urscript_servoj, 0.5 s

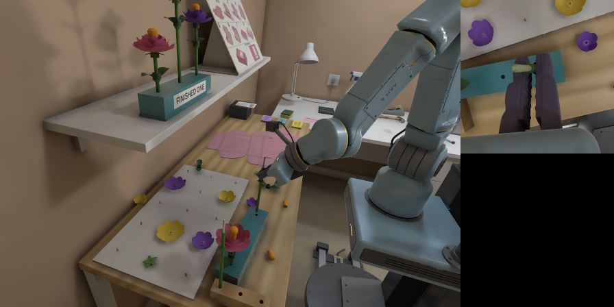R joints -58 19 -17 132 96 -33 143, 457 229 187, 71 -9 -70, -12 -99 0, 5. Torso joints 481. Base. Camera 390 753 535, 25 -83 -50, -95 -32 6
servoj([-1.0127, 0.3245, -0.3004, 2.2955, 1.6705, -0.5687, 2.4996])
rq_move(236)
set_torso([0.481])
set_base([0.000, 0.000, 0.0000])

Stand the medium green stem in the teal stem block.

servoj([-1.0072, 0.3408, -0.2999, 2.2997, 1.6456, -0.5627, 2.5225])
rq_move(244)
